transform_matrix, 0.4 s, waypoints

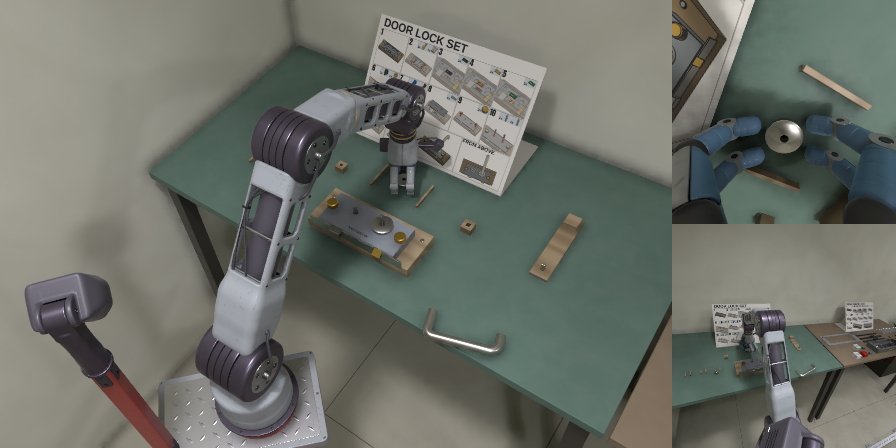R 739 -418 1, -1 1 -100, -96 29 1, 44, tips 19 -30 131, 18 30 130, -18 30 130, -18 -29 130. Base. Camera -295 -185 1143, 64 -3 -77, -17 -98 -10
matrix: -0.290 -0.957 -0.005 0.739 -0.957 0.290 0.005 -0.418 -0.004 0.007 -1.000 0.001; gripper: 0.044; thumb: 0.019 -0.030 0.131; index: 0.018 0.030 0.130; middle: -0.018 0.030 0.130; ring: -0.018 -0.029 0.130
base: 0.000 0.000 0.000

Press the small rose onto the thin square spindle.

matrix: -0.290 -0.957 -0.005 0.739 -0.957 0.290 0.005 -0.418 -0.003 0.006 -1.000 0.001; gripper: 0.029; thumb: 0.019 -0.020 0.131; index: 0.018 0.022 0.130; middle: -0.018 0.022 0.130; ring: -0.018 -0.021 0.130
base: 0.000 0.000 -0.001
